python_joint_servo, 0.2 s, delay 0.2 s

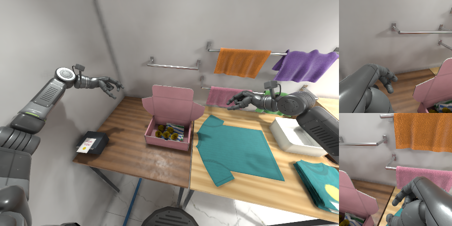R joints 54 57 -44 100 76 -50 48, 560 -214 1061, 10 66 -74, 99 -6 8, 8, tips 15 30 124, 15 64 125, 7 44 74, -10 40 66, -22 39 59. L joints 62 56 -41 61 107 -64 -1, 597 378 1062, 3 -67 -74, -99 6 -9, 59, tips 15 -5 126, 21 -91 127, 5 -66 117, -9 -40 66, -21 -39 60. Torso joints 329. Base. Head 8 42. Camera 84 12 1425, 72 10 -69, 14 -99 0
right.servo_j([0.951, 0.987, -0.764, 1.740, 1.329, -0.866, 0.846])
right.gripper.move(0.008)
right.move_thumb(0.015, 0.030, 0.124)
right.move_index(0.015, 0.064, 0.125)
right.move_middle(0.007, 0.044, 0.074)
right.move_ring(-0.010, 0.040, 0.066)
right.move_little(-0.022, 0.039, 0.059)
left.servo_j([1.086, 0.974, -0.712, 1.073, 1.876, -1.112, -0.009])
left.gripper.move(0.059)
left.move_thumb(0.015, -0.005, 0.126)
left.move_index(0.021, -0.091, 0.127)
left.move_middle(0.005, -0.066, 0.117)
left.move_ring(-0.009, -0.040, 0.066)
left.move_little(-0.021, -0.039, 0.060)
torso.move(0.329)
base.move(0.000, 0.000, 0.000)
head.move(0.140, 0.735)

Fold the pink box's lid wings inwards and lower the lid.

right.gripper.move(0.009)
right.move_ring(-0.010, 0.040, 0.065)
right.move_little(-0.021, 0.039, 0.060)
left.gripper.move(0.071)
left.move_thumb(0.016, 0.012, 0.123)
left.move_index(0.016, -0.105, 0.124)
left.move_middle(0.006, -0.043, 0.077)
left.move_ring(-0.010, -0.040, 0.065)
